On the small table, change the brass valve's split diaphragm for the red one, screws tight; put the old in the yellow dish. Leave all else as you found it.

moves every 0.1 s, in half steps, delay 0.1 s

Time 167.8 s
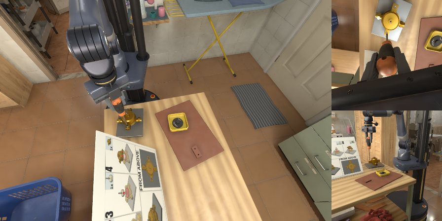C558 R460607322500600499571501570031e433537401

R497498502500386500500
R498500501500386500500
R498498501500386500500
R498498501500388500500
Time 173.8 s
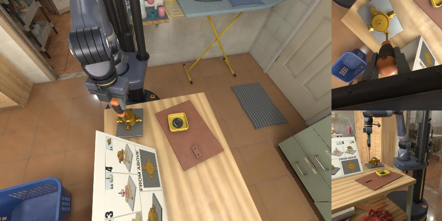C558 R460609322499600500596501472031e433538401

R498502501499602498500
R498502501497602500500
R498502501498602501500
R500502500500602500500
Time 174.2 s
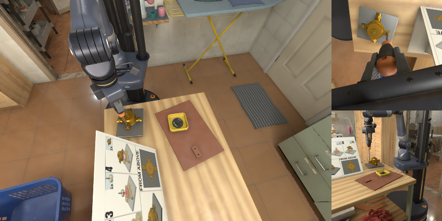C558 R460609322499600500550501413031e433538401

R498502501500600500500
R498502501497590500500
R498502501497578500500
R498502501500574500500
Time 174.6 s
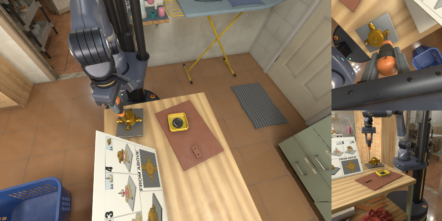C558 R460609322499600501491501400031e434538401

R500502500500574500500
R498502501500574500500
R498502501498568501500
R498502501500544500500
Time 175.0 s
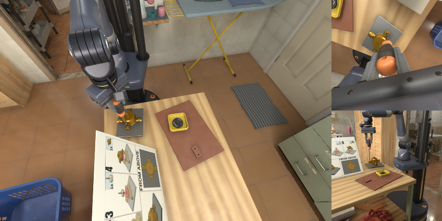C558 R460609322499600501437500422031e434538400

R498502501500520500500
hold
hold
R498500501500498500500
